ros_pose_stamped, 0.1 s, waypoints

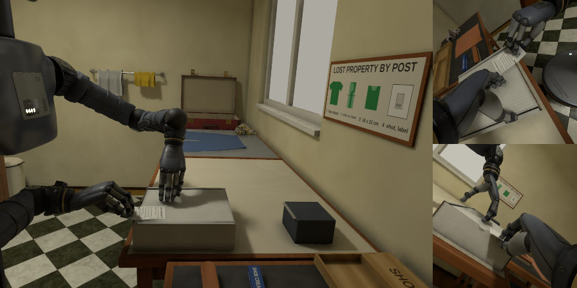R 367 -56 86, 75 13 -64, 63 12 77, 0, tips 15 40 123, 21 53 125, 4 53 124, -13 50 122, -28 49 110. L 446 70 98, -12 16 -98, -9 98 17, 78, tips 15 0 124, 21 -94 126, 4 -93 125, -12 -94 121, -27 -94 108. Base. Camera 556 -754 442, 5 97 -23, 100 -4 5
right_pose: {position: {x: 0.3673, y: -0.0557, z: 0.0862}, orientation: {x: 0.580, y: 0.697, z: 0.321, w: 0.274}}
right_gripper: {position: 0.0000}
right_thumb: {thumb_x: 0.0153, thumb_y: 0.0395, thumb_z: 0.1234}
right_index: {index_x: 0.0209, index_y: 0.0526, index_z: 0.1255}
right_middle: {middle_x: 0.0041, middle_y: 0.0529, middle_z: 0.1245}
right_ring: {ring_x: -0.0133, ring_y: 0.0504, ring_z: 0.1219}
right_little: {little_x: -0.0277, little_y: 0.0493, little_z: 0.1096}
left_pose: {position: {x: 0.4458, y: 0.0701, z: 0.0981}, orientation: {x: 0.052, y: -0.994, z: -0.082, w: 0.056}}
left_gripper: {position: 0.0784}
left_thumb: {thumb_x: 0.0150, thumb_y: 0.0000, thumb_z: 0.1243}
left_index: {index_x: 0.0209, index_y: -0.0936, index_z: 0.1257}
left_middle: {middle_x: 0.0039, middle_y: -0.0933, middle_z: 0.1251}
left_ring: {ring_x: -0.0123, ring_y: -0.0941, ring_z: 0.1212}
left_little: {little_x: -0.0274, little_y: -0.0936, little_z: 0.1076}
base: {forward: 0.0000, left: 0.0000, turn_left: 0.000}

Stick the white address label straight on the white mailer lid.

right_pose: {position: {x: 0.3691, y: -0.0550, z: 0.0875}, orientation: {x: 0.583, y: 0.697, z: 0.320, w: 0.269}}
right_thumb: {thumb_x: 0.0161, thumb_y: 0.0486, thumb_z: 0.1204}
right_index: {index_x: 0.0203, index_y: 0.0453, index_z: 0.1227}
right_middle: {middle_x: 0.0042, middle_y: 0.0507, middle_z: 0.1236}
right_ring: {ring_x: -0.0119, ring_y: 0.0478, ring_z: 0.1213}
right_little: {little_x: -0.0275, little_y: 0.0502, little_z: 0.1096}
left_pose: {position: {x: 0.4460, y: 0.0710, z: 0.0939}, orientation: {x: 0.053, y: -0.993, z: -0.087, w: 0.056}}
left_gripper: {position: 0.0820}
left_thumb: {thumb_x: 0.0148, thumb_y: -0.0001, thumb_z: 0.1243}
left_index: {index_x: 0.0209, index_y: -0.0938, index_z: 0.1257}
left_middle: {middle_x: 0.0029, middle_y: -0.0998, middle_z: 0.1260}
left_ring: {ring_x: -0.0122, ring_y: -0.0932, ring_z: 0.1220}
left_little: {little_x: -0.0276, little_y: -0.0945, little_z: 0.1068}
